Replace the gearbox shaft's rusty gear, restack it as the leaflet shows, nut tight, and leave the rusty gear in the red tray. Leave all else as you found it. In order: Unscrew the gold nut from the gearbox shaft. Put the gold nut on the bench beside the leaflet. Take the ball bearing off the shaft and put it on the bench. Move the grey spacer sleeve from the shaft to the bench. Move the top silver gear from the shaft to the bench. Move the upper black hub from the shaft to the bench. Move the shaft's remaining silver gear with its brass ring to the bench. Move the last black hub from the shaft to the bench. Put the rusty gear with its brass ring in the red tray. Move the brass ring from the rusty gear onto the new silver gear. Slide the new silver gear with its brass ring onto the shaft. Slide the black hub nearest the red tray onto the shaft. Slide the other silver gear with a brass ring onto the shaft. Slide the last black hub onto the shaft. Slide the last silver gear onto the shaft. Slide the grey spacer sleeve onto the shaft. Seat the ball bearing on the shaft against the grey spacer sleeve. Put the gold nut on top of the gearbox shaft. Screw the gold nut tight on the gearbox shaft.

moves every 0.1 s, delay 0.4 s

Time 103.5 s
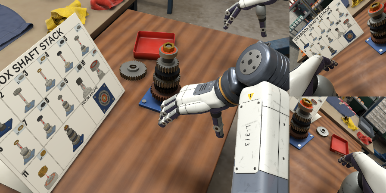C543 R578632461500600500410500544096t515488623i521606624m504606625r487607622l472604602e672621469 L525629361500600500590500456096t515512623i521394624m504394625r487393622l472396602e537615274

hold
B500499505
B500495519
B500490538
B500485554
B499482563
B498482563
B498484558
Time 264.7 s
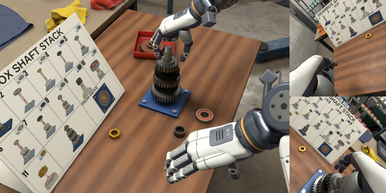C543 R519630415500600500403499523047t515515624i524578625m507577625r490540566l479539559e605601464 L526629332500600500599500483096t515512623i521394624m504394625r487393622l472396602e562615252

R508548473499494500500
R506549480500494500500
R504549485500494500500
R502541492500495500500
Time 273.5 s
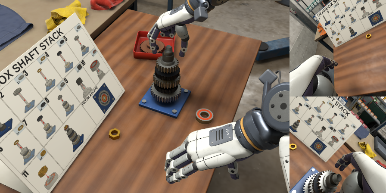C543 R518624429500600500405500530063t515508625i524586625m506586625r490540566l478539559e608600466 L526629332500600500599500483096t515512623i521394624m504394625r487393622l472396602e562615252

R538531474500494500500
R534544477500494499500
R528550480500494499500
R522556484500494499500
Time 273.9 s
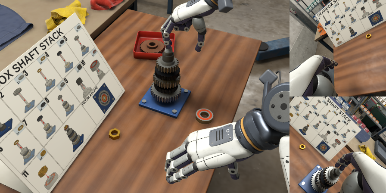C543 R531624419499600500403499523063t515508625i524586625m506586625r490540566l478539559e612598469 L526629332500600500599500483096t515512623i521394624m504394625r487393622l472396602e562615252

R516557488499493500500
R512558492499493500500
R508556495500494500500
R505547497500496500500
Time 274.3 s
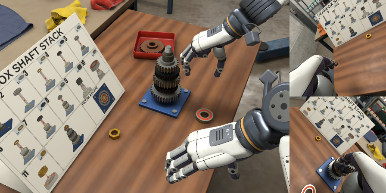C543 R541644412500600501401500515064t515508625i524586625m506586625r490540566l478539559e618606472 L526629332500600500599500483096t515512623i521394624m504394625r487393622l472396602e562615252

R502534498500497500500
R500518500
R500506500500499500500
R500500500
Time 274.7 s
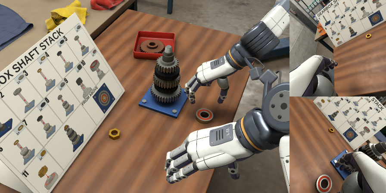C543 R544664410500600500400500507064t515508625i524586625m506586625r490540566l478539559e622614473 L526629332500600500599500483096t515512623i521394624m504394625r487393622l472396602e562615252

hold
hold
R500508500
R500515500
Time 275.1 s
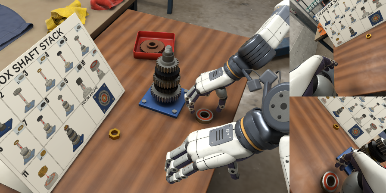C543 R544667410500600500400500506064t515508625i524586625m506586625r490540566l478539559e623616473 L526629332500600500599500483096t515512623i521394624m504394625r487393622l472396602e562615252

R500518500
R499514500
R500508500
R500503500
hold
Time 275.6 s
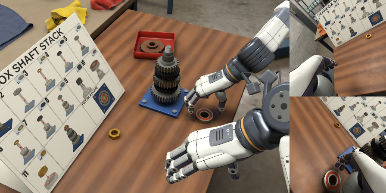C543 R544672410500600500400500506064t515508625i524586625m506586625r490540566l478539559e623618473 L526629332500600500599500483096t515512623i521394624m504394625r487393622l472396602e562615252

Rt500506500i500493500m500494500
Rt500512500i500487500m500488500
Rt500512500i500488500m500488500
Rt500511500i500490500m500489500
Rt501502499i499499500m500499499
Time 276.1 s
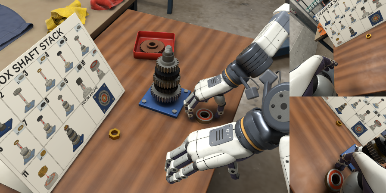C543 R544674410500600500400500506063t515508625i524586625m506586625r490540566l478539559e623619472 L526629332500600500599500483096t515512623i521394624m504394625r487393622l472396602e562615252

Rt501511498i499495499m500496498r500501498l501500499
Rt502521496i498492498m500492497r500500497l501500497
Rt502523495i499489498m500490497r500500497
Rt502524495i499487498m500488497r500500497l501500497
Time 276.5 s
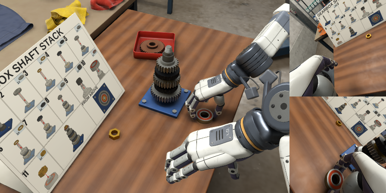C543 R544674410500600500400500506046t514514625i524576626m506575626r490540566l478539559e623619472 L526629332500600500599500483096t515512623i521394624m504394625r487393622l472396602e562615252

Rr500500497
Rr500500497l500500498
Rr500500497l500500498
hold
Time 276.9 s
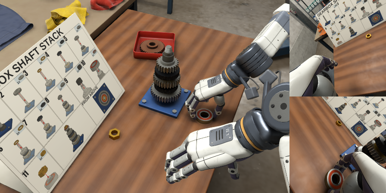C543 R544674410500600500400500506044t515517624i524576625m506575625r490540563l479539557e623619472 L526629332500600500599500483096t515512623i521394624m504394625r487393622l472396602e562615252

Rr500501497l500501498
R500495500
R500487500
R500475500500501500500r500501499l500501499
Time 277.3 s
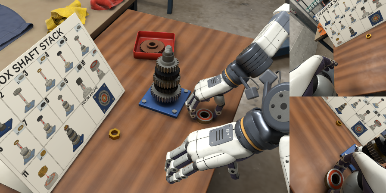C543 R544674410500600500400500506044t515516624i524576625m506575625r490540559l479540554e623619472 L526629332500600500599500483096t515512623i521394624m504394625r487393622l472396602e562615252

R499464501500502500500
R497453502500504500500
R495445503500506500500r499501499l500501499
R492443505500506500500
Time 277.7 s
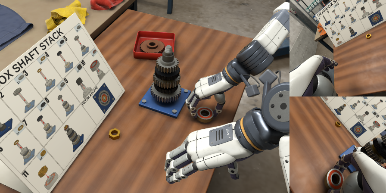C543 R544669410500600500400500506044t515516624i524576625m506575625r490541557l478541552e623617473 L526629332500600500599500483096t515512623i521394624m504394625r487393622l472396602e562615252

R488443508500506500500
R483445512500506500500e488476496
R478447515500507500500
R472452519500506500500
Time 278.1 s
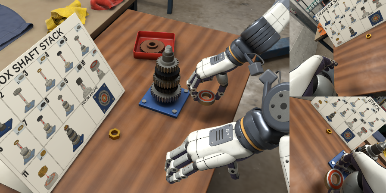C543 R542647412500600500401500514044t515516624i524576625m506575625r490542556l478542551e620610473 L526629332500600500599500483096t515512623i521394624m504394625r487393622l472396602e562615252

R467458523500506500500
R463467526500506500500
R461476527500506500500
R464488525501506500500
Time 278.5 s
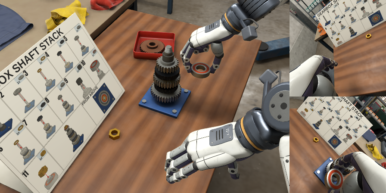C543 R533627418500600500403500522044t515516624i524575625m506575625r490542556l478542551e615601471 L526629332500600500599500483096t515512623i521394624m504394625r487393622l472396602e562615252

R473501519501504501500
R485507511501503501500
R494505505
hold
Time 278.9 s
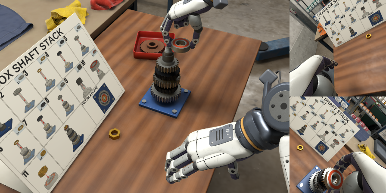C543 R518619428501600500405501530044t515516624i524576625m506575625r490542556l478542551e608597466 L526629332500600500599500483096t515512623i521394624m504394625r487393622l472396602e562615252

hold
hold
R500500500
R500501500t502528493i498485497m499487496r500501500
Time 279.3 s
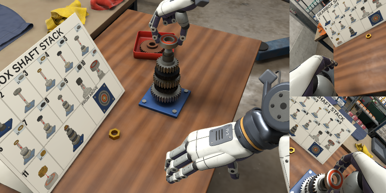C543 R516620430500600500405500532044t515516624i524575625m506575625r490542556l478542551e606598465 L526629332500600500599500483096t515512623i521394624m504394625r487393622l472396602e562615252

R501504500t503535490i498481496m499484495
R501508501t503536490m499483495
R501511501t503536489i498480495m500482494
R500511500
R500511500
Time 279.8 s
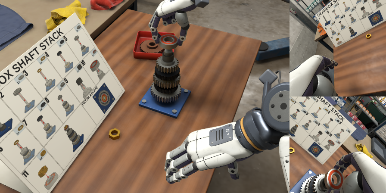C543 R516621430500600500405500532043t515517624i524575625m506575625r490543556l478542551e606598465 L526629332500600500599500483096t515512623i521394624m504394625r487393622l472396602e562615252

R500510500
R500510500
R500509500
R500509501
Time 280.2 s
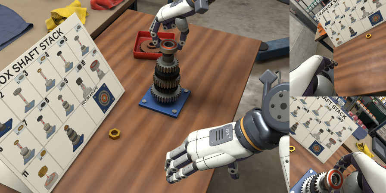C543 R516625430500600500405500532043t514517624i525575625m506574625r490543556l478542551e607600466 L526629332500600500599500483096t515512623i521394624m504394625r487393622l472396602e562615252

R500509501
hold
Rt505537489m499483495
hold
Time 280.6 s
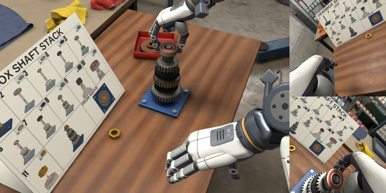C543 R516627430499600500405499532043t514517624i525575625m506574625r490543556l478542551e608601466 L526629331500600500599500483096t515512623i521394624m504394625r487393622l472396602e562615252

R500506501
R500503501
R500502501t502519497i498490499m500491498
Rt499500500i500499500m500499500
R500502501t500498500i500502500m500502500
Rt500496500i500504500m500504500
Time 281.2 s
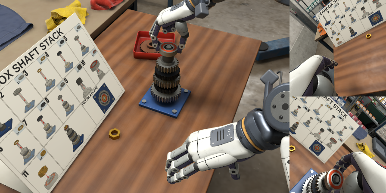C543 R516627430499600500405499532043t514517624i525575625m506574625r490543556l478542551e608601466 L526629331500600500599500483096t515512623i521394624m504394625r487393622l472396602e562615252

Rt500491500i500510500m500510500r500499502l500499501
Rt500491500i500511500m500511500r500497503l501498505
Rt501495500i499506500m500507500r500498506l500499503
Rt501499500r500499504l501498505
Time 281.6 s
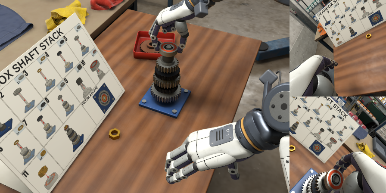C543 R516627430500600500405500532049t514513624i525577625m506577625r490543556l478542551e607600466 L526629332500600500599500483096t515512623i521394624m504394625r487393622l472396602e562615252

Rt501501500l500500503
Rr500500502
Rt500501500r500500502l500500502
Rr500500502
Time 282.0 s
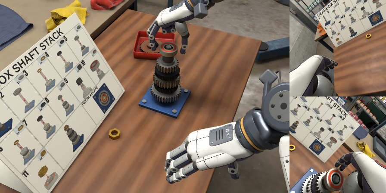C543 R516627430500600500405500532066t515506624i524587626m506586625r490540560l478541554e607601466 L526629332500600500599500483096t515512623i521394624m504394625r487393622l472396602e562615252

Rr500500502
R500499500r500500502l501500501
R500495500r500500502
R500490499
R500488499l500499501
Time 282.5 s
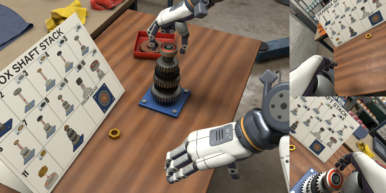C543 R516627430500600500405500532065t515507624i524586626m506586625r490540564l478540558e607601466 L526629332500600500599500483096t515512623i521394624m504394625r487393622l472396602e562615252

R500490499
R500494500
R500497500
hold
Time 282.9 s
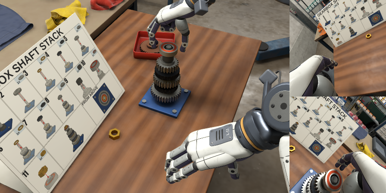C543 R516624430500600500405500532065t515507624i524586626m506586625r490540566l479539559e607599466 L526629332500600500599500483096t515512623i521394624m504394625r487393622l472396602e562615252

Rt500506500i500495500m500494500
Rt500512500i500489500m500488500
Rt500511500i500489500m500488500
Rt500510500i500488500m500488500
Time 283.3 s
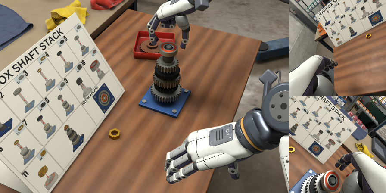C543 R516622430500600500405500532065t515507624i524586626m506586625r490540566l478539560e607598465 L526629332500600500599500483096t515512623i521394624m504394625r487393622l472396602e562615252

Rt500510500i500494500m500495500
Rt500503500i500494500m500495500
Rt500503500
Rt500503499i500497499m500497499l500500499
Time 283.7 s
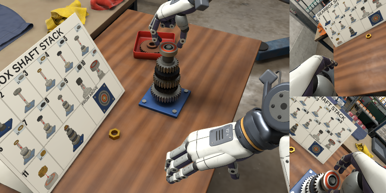C543 R516622430500600500405500532037t515520625i524572626m506571625r490540566l478539560e607598465 L526629332500600500599500483096t515512623i521394624m504394625r487393622l472396602e562615252

R500501500t501512497i499493498m500494498r500500498l501501498
R500504500t500503499i500498499m500498499r500501500l501500500
R500508500t500507498i500496499m500497499r500500498l500500499
R500510500t499495501i501504501m500503501r500500501l500500501
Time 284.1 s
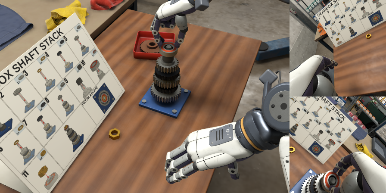C543 R516622430500600500405500532029t515524624i524568625m506568625r490540566l478539560e607599465 L526629332500600500599500483096t515512623i521394624m504394625r487393622l472396602e562615252

R500513500t499495502
R500518501t499493502i500505502m501504502
R500523501t500492502m501504502
R499527501t500491503i501506502m501505503
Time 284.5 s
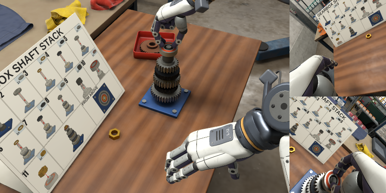C543 R516624430499600500405499532018t515531623i523564624m506565624r490540565l479539559e607599466 L526629331500600500599500483096t515512623i521394624m504394625r487393622l472396602e562615252

R499531502t500490503m500505503
R499527502t501488502i501507501m500506503
Rt501488503m500506503
Rt501486503i501507502m500506503
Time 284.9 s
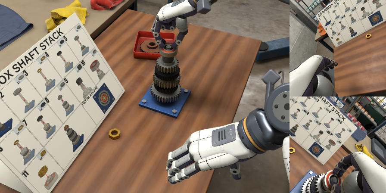C543 R516625430497600501405497532019t515532623i523565625m506565624r490540566l479539560e607600466 L527629331500600500599500483096t515512623i521394624m504394625r487393622l472396602e562615252

Rt502485503i501507502
Rt502483503
R499519501t502482502i501507501m501507502
R499509501t502481502
R499499501t502474501i501513500m501514501
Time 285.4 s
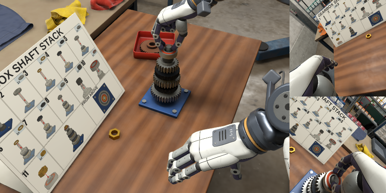C543 R516625430497600500405497532020t514532623i523567625m506566625r490540566l479539560e608601466 L527629331500600500599500483096t515512623i521394624m504394625r487393622l472396602e562615252

R499490501t501477500i501513500m500515501
R499485501t499498500i500506500m500513501
Rt499510499i499497499m499499499
R501496499t499512500i499494500m500494499
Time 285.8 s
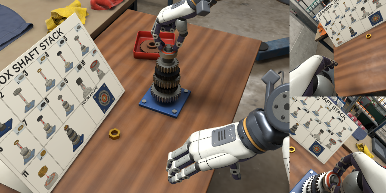C543 R516625430499600500405499532043t516515625i524574626m507571626r490540566l479539560e607600466 L526629331500600500599500483096t515512623i521394624m504394625r487393622l472396602e562615252

Rt499508500m500493499
Ri500498500
hold
R500500500t500497500i499504501m499495498
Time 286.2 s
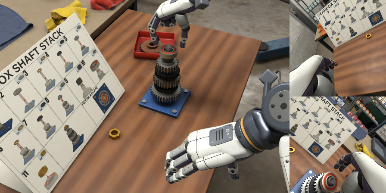C543 R516621430500600500405500532051t516514625i524578626m506580626r490540566l479539560e607598465 L526629331500600500599500483096t515512623i521394624m504394625r487393622l472396602e562615252

Rt500488501i497515502m499480487
Rt500477500i495523500m499473471
Rt500474498i494524497m500476456
Rt500481497i494516496m501488468
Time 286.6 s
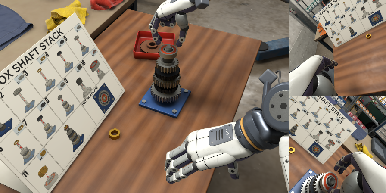C543 R516621430500600500405500532042t515518625i524576626m506574625r490540566l479539560e607598465 L526629332500600500599500483096t515512623i521394624m504394625r487393622l472396602e562615252

Rm501499483
Rm500500493
hold
R500500500
